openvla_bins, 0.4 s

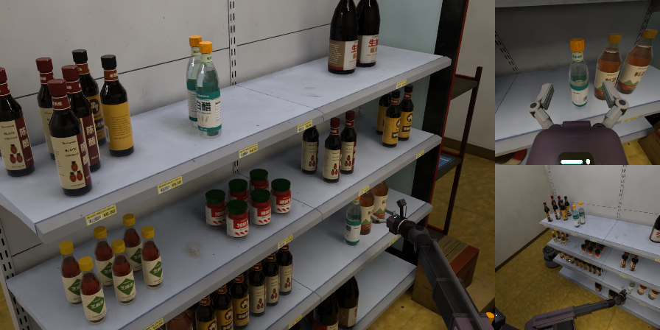R 514 188 1888, -54 -35 77, 84 -26 47, 70. Camera 1247, -1 -89 -45

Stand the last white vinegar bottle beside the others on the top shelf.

129 157 143 128 128 128 255
